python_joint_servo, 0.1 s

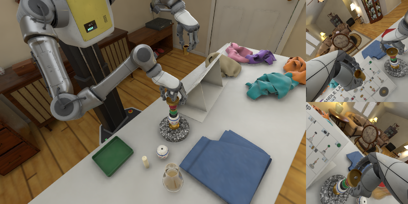R joints 34 33 -46 117 18 -89 56, 613 -126 1006, 0 -1 -100, 99 10 0, 59, tips 12 13 134, 26 87 136, 7 88 135, -12 47 60. L joints 67 53 -68 131 45 -80 76, 586 84 1144, 0 0 -100, -96 30 0, 20, tips 16 -32 134, 27 -70 135, 8 -67 135, -11 -47 60. Torso joints 864. Camera 848 -564 1492, -44 56 -70, 85 51 -12
right.servo_j([0.585, 0.570, -0.799, 2.039, 0.308, -1.552, 0.973])
right.gripper.move(0.059)
right.move_thumb(0.012, 0.013, 0.134)
right.move_index(0.026, 0.087, 0.136)
right.move_middle(0.007, 0.088, 0.135)
right.move_ring(-0.012, 0.047, 0.060)
left.servo_j([1.178, 0.926, -1.194, 2.280, 0.785, -1.398, 1.322])
left.gripper.move(0.020)
left.move_thumb(0.016, -0.032, 0.134)
left.move_index(0.027, -0.070, 0.135)
left.move_middle(0.008, -0.067, 0.135)
left.move_ring(-0.011, -0.047, 0.060)
torso.move(0.864)

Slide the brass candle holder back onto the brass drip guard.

right.gripper.move(0.067)
right.move_thumb(0.012, 0.009, 0.134)
right.move_index(0.026, 0.092, 0.136)
right.move_middle(0.007, 0.092, 0.135)
right.move_ring(-0.012, 0.046, 0.066)
left.gripper.move(0.006)
left.move_thumb(0.009, -0.050, 0.128)
left.move_index(0.024, -0.059, 0.131)
left.move_middle(0.007, -0.062, 0.132)
